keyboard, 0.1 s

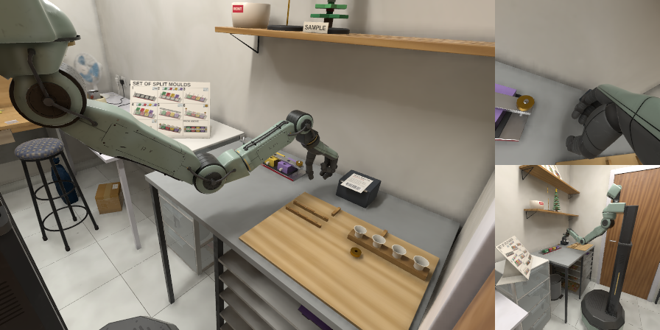R 290 520 892, 0 100 1, 95 0 32, 36, tips 19 29 148, 31 84 150, 8 84 150, -13 49 80. Base. Camera 594, 2 48 88, 100 -3 0

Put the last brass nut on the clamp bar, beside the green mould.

> d3 s26 e3
